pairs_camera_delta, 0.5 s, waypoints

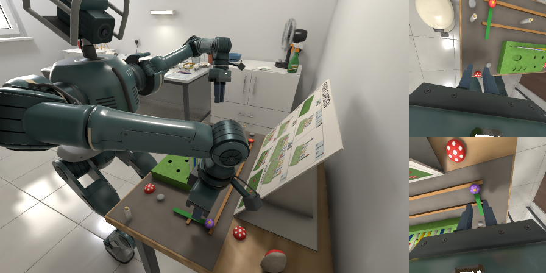R -10 169 442, -23 75 61, -42 49 -76, 24. L 61 -154 800, -2 96 28, -54 22 -81, 24. Base. Camera 432, 0 -84 -54

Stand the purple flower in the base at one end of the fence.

R: position x=-1 y=+29 z=+18 rotation rx=+0.1 ry=+0.0 rz=+0.1 | L: position x=+0 y=+0 z=+0 rotation rx=+0.3 ry=+0.0 rz=-0.1
